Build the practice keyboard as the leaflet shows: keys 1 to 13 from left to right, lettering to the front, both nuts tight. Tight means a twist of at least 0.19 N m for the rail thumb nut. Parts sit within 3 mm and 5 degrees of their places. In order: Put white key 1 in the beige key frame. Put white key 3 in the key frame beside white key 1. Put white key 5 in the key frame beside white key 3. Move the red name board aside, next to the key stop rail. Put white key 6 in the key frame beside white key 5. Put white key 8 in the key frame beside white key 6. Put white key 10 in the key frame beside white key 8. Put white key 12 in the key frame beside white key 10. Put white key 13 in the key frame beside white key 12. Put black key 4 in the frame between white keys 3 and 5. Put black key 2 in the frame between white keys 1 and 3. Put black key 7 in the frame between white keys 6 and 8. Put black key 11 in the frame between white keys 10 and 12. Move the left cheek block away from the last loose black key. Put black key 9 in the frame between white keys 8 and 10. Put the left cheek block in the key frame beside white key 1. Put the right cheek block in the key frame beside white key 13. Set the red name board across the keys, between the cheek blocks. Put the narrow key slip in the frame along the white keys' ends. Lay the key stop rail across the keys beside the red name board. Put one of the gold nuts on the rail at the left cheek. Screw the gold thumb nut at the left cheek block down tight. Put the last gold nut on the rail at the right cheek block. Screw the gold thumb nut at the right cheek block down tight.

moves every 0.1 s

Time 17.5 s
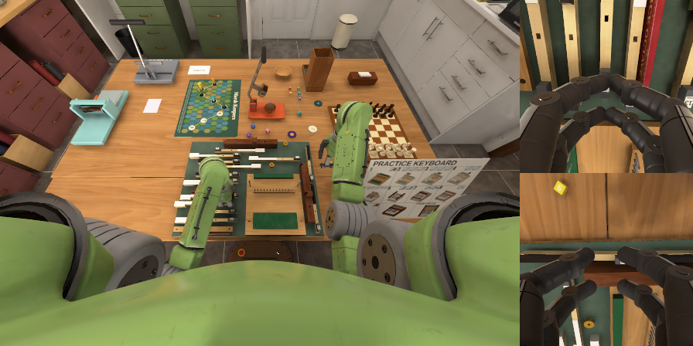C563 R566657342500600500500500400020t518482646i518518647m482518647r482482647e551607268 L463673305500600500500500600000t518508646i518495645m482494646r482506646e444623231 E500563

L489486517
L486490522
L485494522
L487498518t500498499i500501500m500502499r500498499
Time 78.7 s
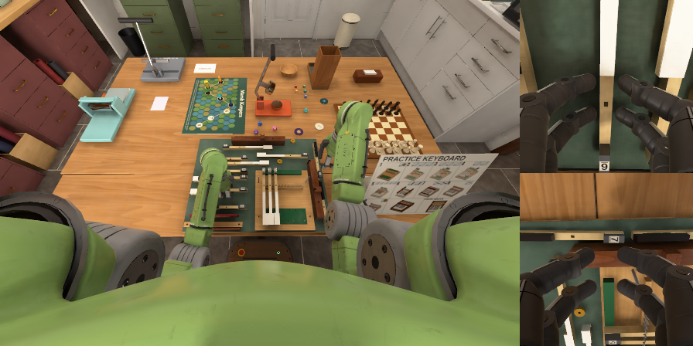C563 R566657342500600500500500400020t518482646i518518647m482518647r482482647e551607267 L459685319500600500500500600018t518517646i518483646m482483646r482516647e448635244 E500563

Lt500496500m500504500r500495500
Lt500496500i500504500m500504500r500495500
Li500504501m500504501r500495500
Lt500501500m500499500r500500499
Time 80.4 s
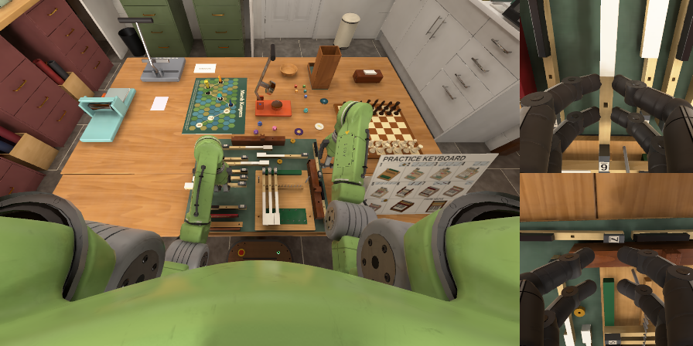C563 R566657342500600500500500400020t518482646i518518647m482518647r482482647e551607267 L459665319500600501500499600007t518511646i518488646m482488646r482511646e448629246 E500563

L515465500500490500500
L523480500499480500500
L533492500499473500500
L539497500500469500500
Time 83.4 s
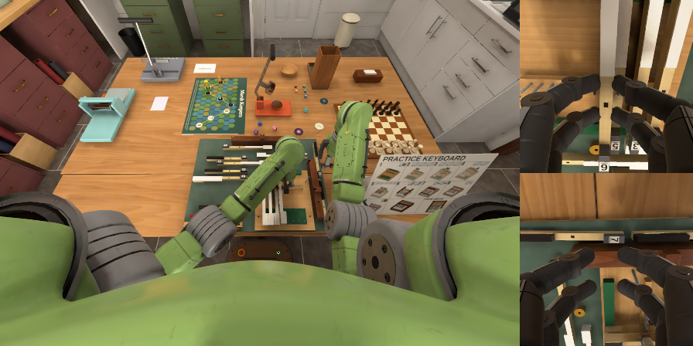C563 R566657342500600500500500400020t518482646i518518647m482518647r482482647e551607267 L518670320499600500400499499007t518511645i518488646m482488646r482511646e466613264 E500563

L499505499
L500504499
L499504499
L499504499
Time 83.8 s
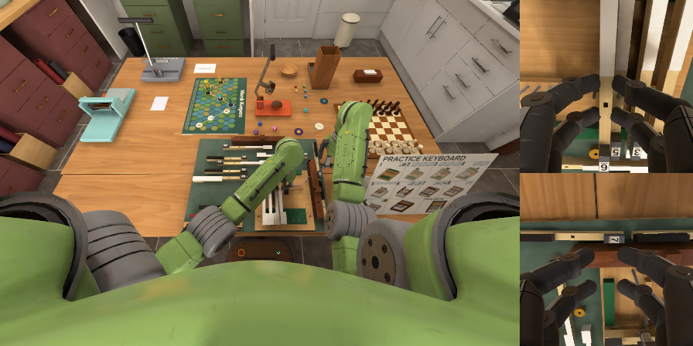C563 R566657342500600500500500400020t518482646i518518647m482518647r482482647e551607267 L518672320499600500400499499007t518511645i518488646m482488646r482511646e466614263 E500563

L499504499501500500500
L500503499
L500502499502500500500
hold
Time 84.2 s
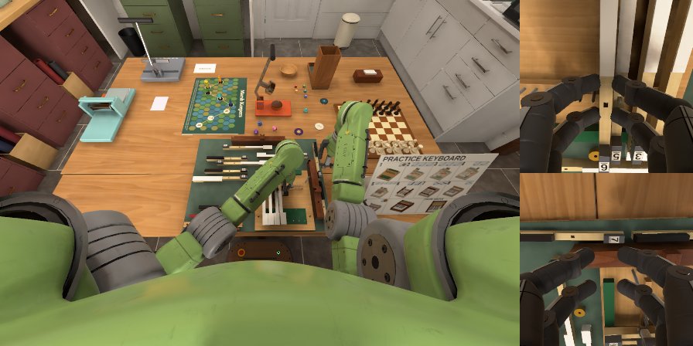C563 R566657342500600500500500400020t518482646i518518647m482518647r482482647e551607267 L518674320499600501400499499007t518511645i518488646m482488646r482511646e466614263 E500563

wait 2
L499500499
L499500499500501499500
hold
L499499499500500499500
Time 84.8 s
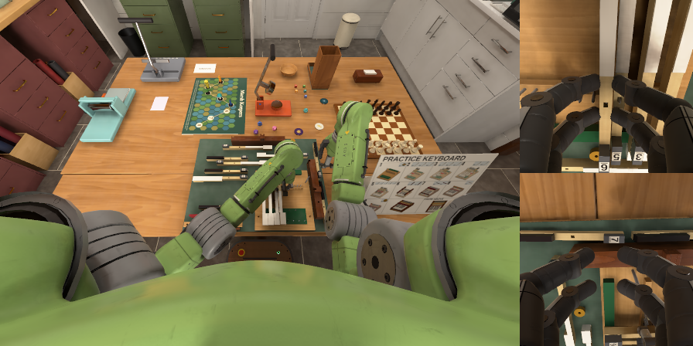C563 R566657342500600500500500400020t518482646i518518647m482518647r482482647e551607267 L518674320500600502400500500007t518511645i518488646m482488646r482511646e466615263 E500563

hold
hold
L499500499t500489495i500514494m500517493r500482491
L499500499500500500500t500497499i500504499m500505498r500494498
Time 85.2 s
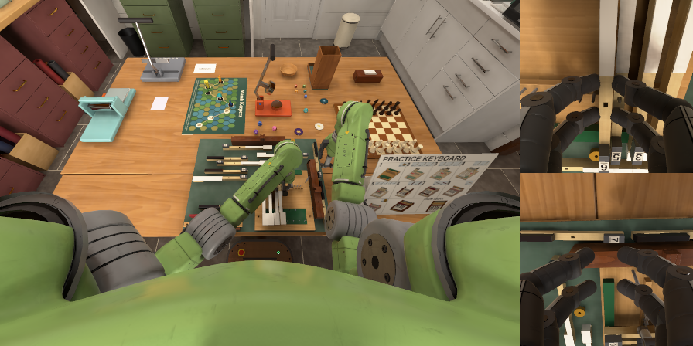C563 R566657342500600500500500400020t518482646i518518647m482518647r482482647e551607267 L518674320500600502400500500007t518511645i518488646m482488646r482511646e465615263 E500563

Lt500501500i500499500m500499500r500501500
Lt500502500i500499500m500499500
Lt500502500i500499500m500499500r500502500
Lt500502500
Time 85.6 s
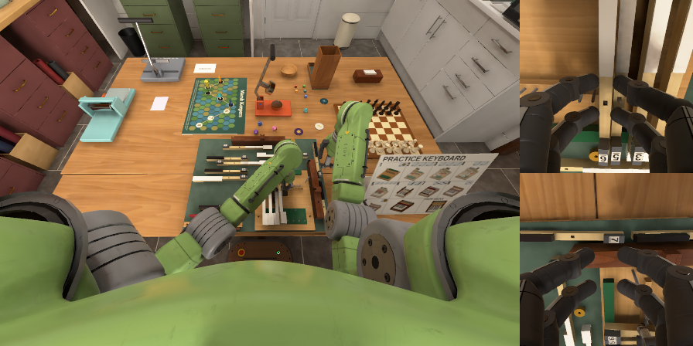C563 R566657342500600500500500400020t518482646i518518647m482518647r482482647e551607267 L518674320500600502400500500011t518513645i518485647m482486646r482512646e466615263 E500563

Li500499499m500499499r500502500
Lt500502500
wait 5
Lr500502500
hold
hold
L499490499t500501501r500500501
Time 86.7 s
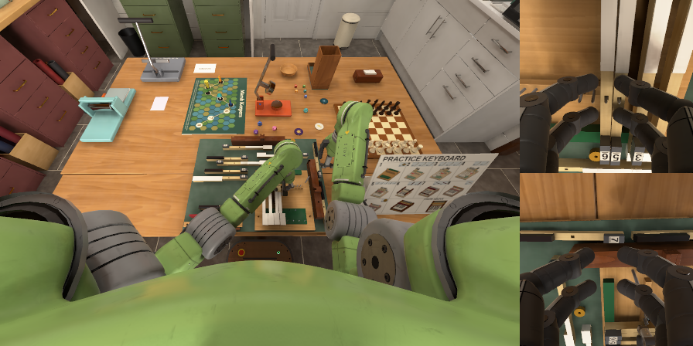C563 R566657342500600500500500400020t518482646i518518647m482518647r482482647e551607267 L518674320500600502400500500014t518514645i518485646m482485646r482515646e466615263 E500563

L498479500r500499500
L495468503i500500501m500500501r500501501
L491465507500498500500i500499501m500499501r500501500
L485473512500488500500t500501500r500502500
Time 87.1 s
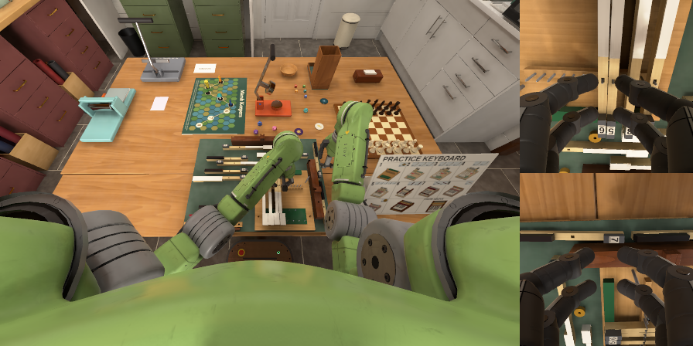C563 R566657342500600500500500400020t518482646i518518647m482518647r482482647e551607267 L516663322501600502400501499015t518515646i518484646m482484646r482515647e465610263 E500563

L478487518499476500500t500502500i500498500m500498500r500502500
L469496525499467500500r500502500
L463499531500463500500
L460500534500462500500
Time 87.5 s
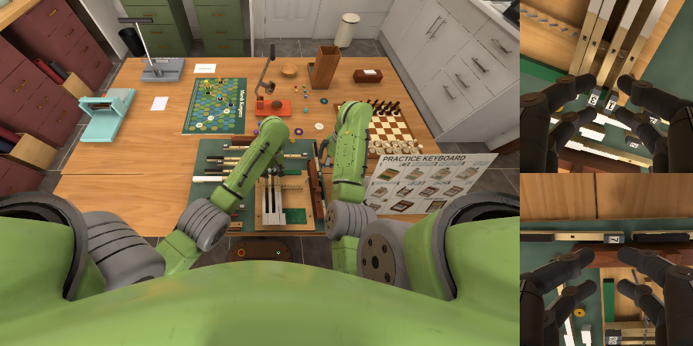C563 R566657342500600500500500400020t518482646i518518647m482518647r482482647e551607267 L505660332500600501410501457019t518517646i518483646m482483646r482517647e463607267 E500563

L459499534500462500500
L459500534500461500500
L459500534501461500500
L459500534501462500500
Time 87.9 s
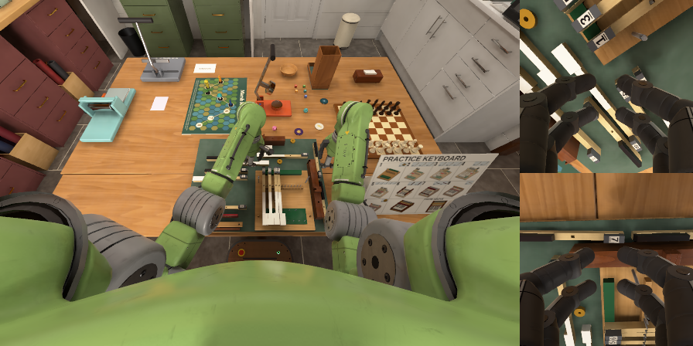C563 R566657342500600500500500400020t518482646i518518647m482518647r482482647e551607267 L488660347500600500447500415019t518517646i518482646m482482646r482518647e460604275 E500563

L461499533500463500500
L467500528500465500500
L475503521501470501500
L483513514501482501500
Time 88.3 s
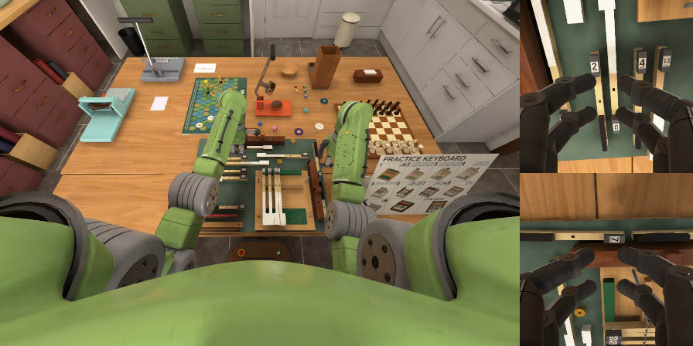C563 R566657342500600500500500400020t518482646i518518647m482518647r482482647e551607267 L474661359500600499494499400019t518517646i518482646m482482646r482518647e457600284 E500563

L488521509
L493522504501499500500
L497517501
L499510499
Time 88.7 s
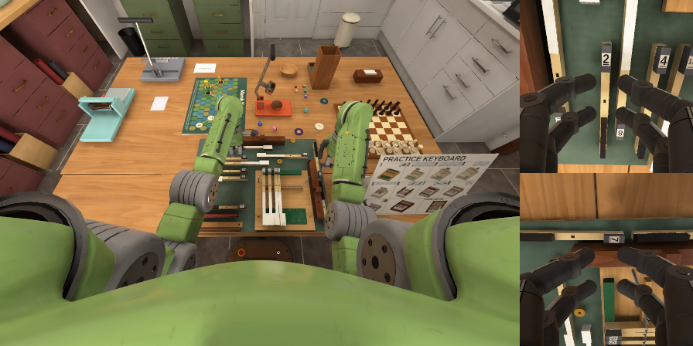C563 R566657342500600500500500400020t518482646i518518647m482518647r482482647e551607267 L471669362500600499501499400019t518517646i518482646m482482646r482518647e456603286 E500563

hold
hold
hold
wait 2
L501499499
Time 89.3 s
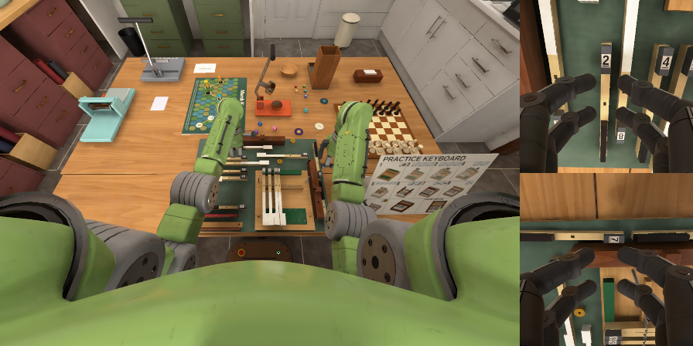C563 R566657342500600500500500400020t518482646i518518647m482518647r482482647e551607267 L471670362500600500500500400019t518517646i518482646m482482646r482518647e456604286 E500563

hold
hold
hold
L499508499
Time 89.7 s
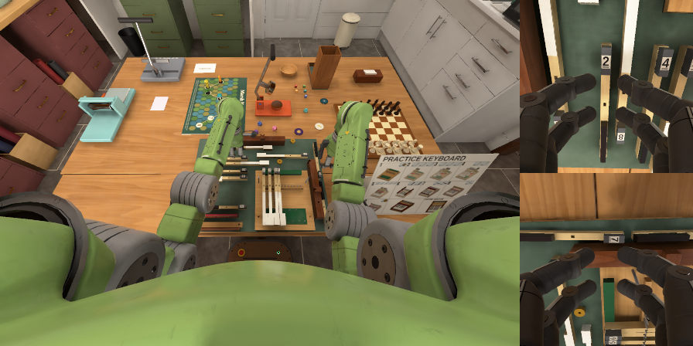C563 R566657342500600500500500400020t518482646i518518647m482518647r482482647e551607267 L471670362500600500500500400019t518517646i518482646m482482646r482518647e456604286 E500563

L498517500
L498520500500501500500
L499517500
L500515499e500510500
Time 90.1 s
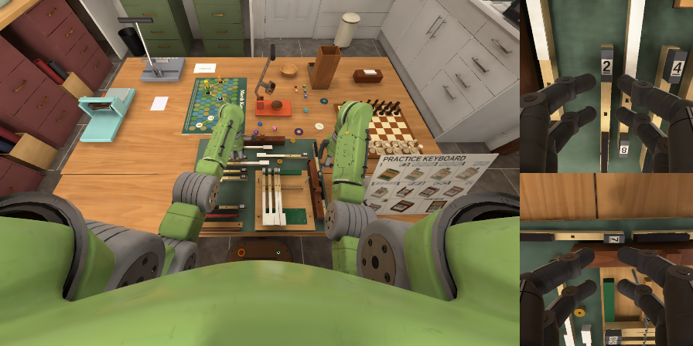C563 R566657342500600500500500400020t518482646i518518647m482518647r482482647e551607267 L470677362500600499500499400019t518517646i518482646m482482646r482518647e456606287 E500563

L500513498
L500508498
hold
hold
Lt500498500i500502500m500502500r500497500
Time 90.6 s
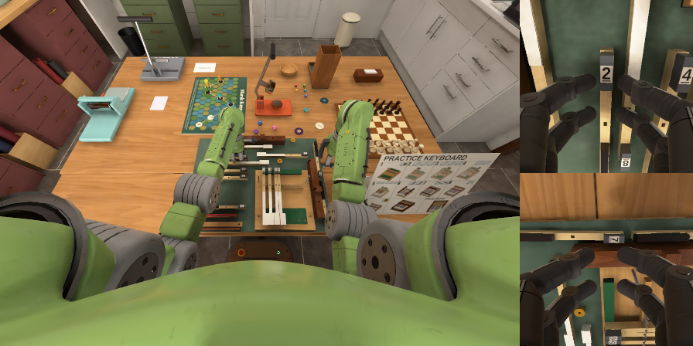C563 R566655342500600500500500400020t518482646i518518647m482518647r482482647e551606267 L471680362500600500500500400019t518517646i518482646m482482646r482518647e456608287 E500563

Lt500496500i500505500m500504500r500495500
Lm500504500
Lt500496500i500505500m500504500r500495500
Lt500496500i500505500m500504500r500495500
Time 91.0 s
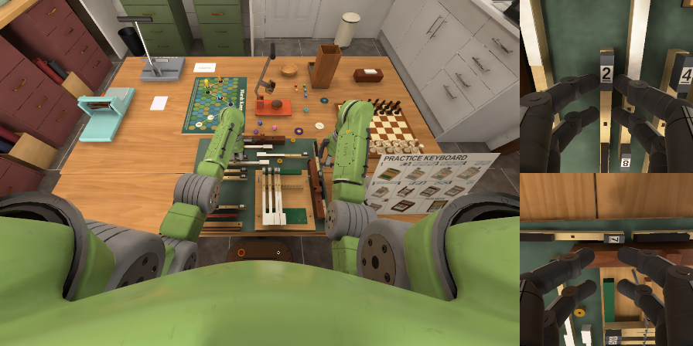C563 R566656342500600500500500400020t518482646i518518647m482518647r482482647e551606267 L471680362500600500500500400011t518513646i518486647m482486646r482513647e456608286 E500563

Lt500496500i500501500m500504500r500495500
Lt500501500m500504500r500495500
Li500500499m500505500r500495500
Lm500505500r500495500
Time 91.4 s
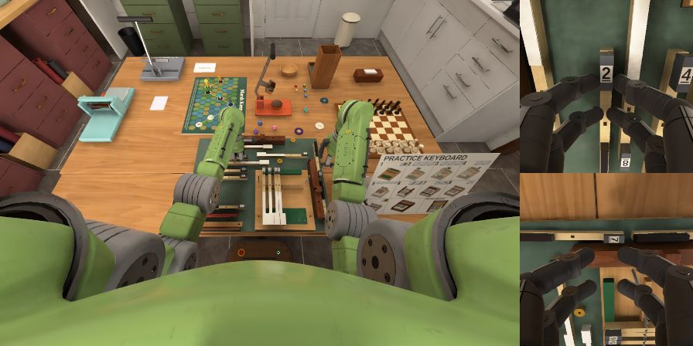C563 R566655342500600500500500400020t518482646i518518647m482518647r482482647e551606267 L471680362500600500500500400011t518513647i518486647m482491646r482507647e456608287 E500563

Lm500505500
Lt500496499i500507498m500506498r500494497
Lt500487494i500519491m500518490r500481489
Lt500479490i500530484m500528482r500471481
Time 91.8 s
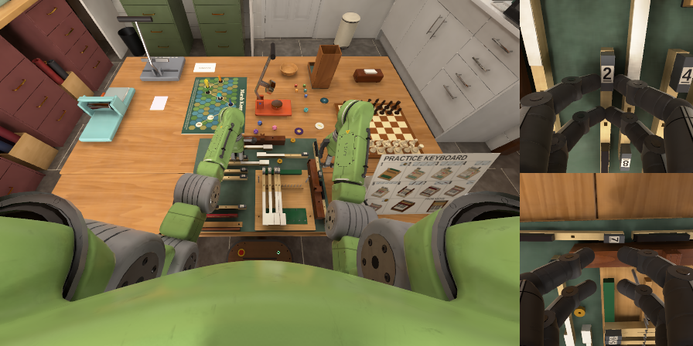C563 R566656342500600500500500400020t518482646i518518647m482518647r482482647e551606267 L471680362500600500500500400009t518513646i518488646m482493647r482505647e456608286 E500563

Lt500477488i500531482m500530480r500469479
Li500531482m500530480
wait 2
L499490499e500491501
L499482500
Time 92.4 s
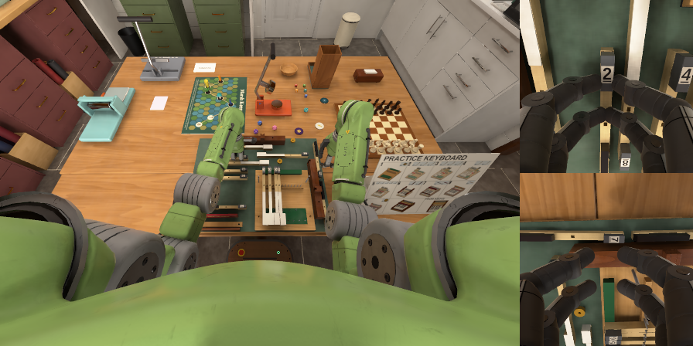C563 R566656341500600500500500400020t518482646i518518647m482518647r482482647e551607267 L471680361500600500499500400006t518511646i518489645m482494646r482504646e456607286 E500563

L500482506
L500489510
L500496510
L499505504
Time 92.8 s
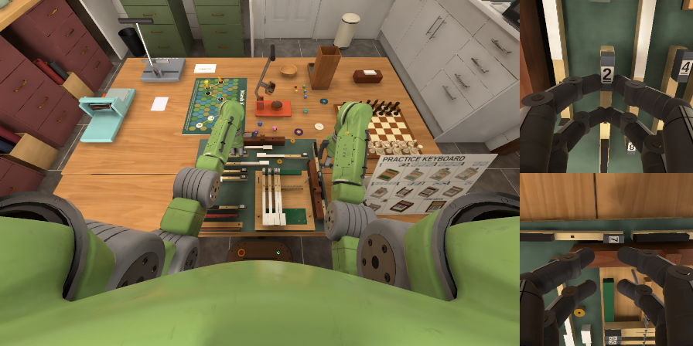C563 R566657342500600500500500400020t518482646i518518647m482518647r482482647e551607267 L471676365500600500500500400006t518511646i518489645m482494646r482504646e456605290 E500563

L499509501
L500510499
L500509499
L500508499
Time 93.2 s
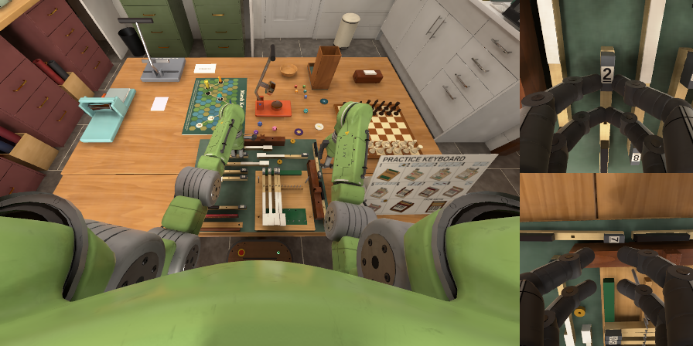C563 R566657341500600500500500400020t518482646i518518647m482518647r482482647e551607267 L471680365500600499500499400006t518511646i518489645m482494646r482504646e456606290 E500563

hold
hold
hold
hold
L500500498t500489495i500517493m500516492r500483491
